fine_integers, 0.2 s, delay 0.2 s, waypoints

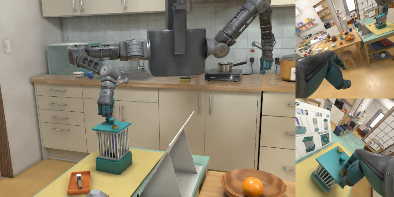R 469 -394 230, -1 0 -100, 97 -25 -1, 13, tips 14 26 124, 15 64 126, 7 44 74, -10 40 66. L -17 546 332, -2 -17 -98, -99 17 0, 23, tips 15 -20 124, 15 -73 125, 7 -43 74, -10 -40 66. Base. Camera 1837 -311 644, -97 7 -23, 8 100 -3
46903,-39398,22961,-24738,-19251,148,1290,1448,2581,12449,1492,6375,12647,652,4367,7401,-981,4041,6600,-1692,54556,33184,19395,-22971,1750,2323,1499,-1993,12441,1523,-7297,12536,658,-4336,7362,-983,-4036,6601,0,0,0

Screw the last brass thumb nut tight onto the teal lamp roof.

46903,-39398,22761,-27254,-15447,131,0,1651,4045,12038,1707,5048,12171,652,4369,7102,-981,4041,6300,-1670,54583,33116,19226,-22954,1877,2339,1460,-1978,12443,1513,-7310,12485,657,-4318,7317,-1037,-4012,6567,-13,-25,5
